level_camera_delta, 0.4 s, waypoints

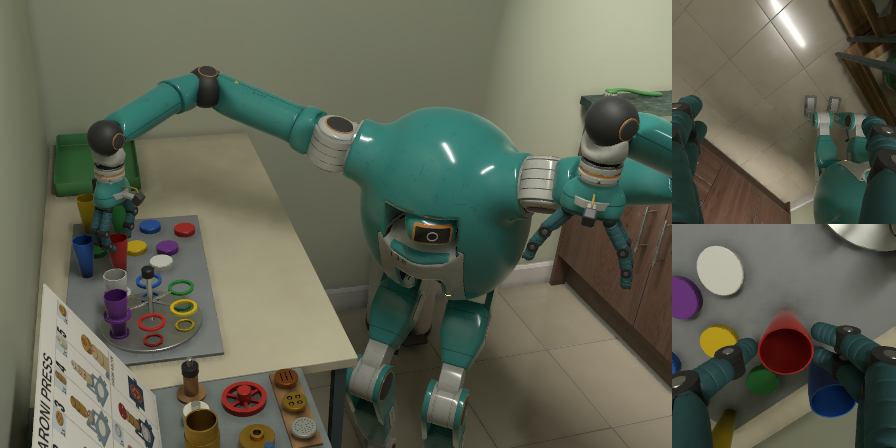R -430 836 1398, 1 100 1, -42 1 -91, 44, tips 0 -31 145, 12 30 147, -12 30 147. L 404 600 986, 0 100 0, -91 0 42, 126, tips 0 75 145, 12 -74 147, -12 -74 147. Base. Camera 1692, 2 49 87, 100 -5 0

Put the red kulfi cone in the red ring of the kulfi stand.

R501497499500500500477t500521494i500484496m500483496 L500500500 B500500500
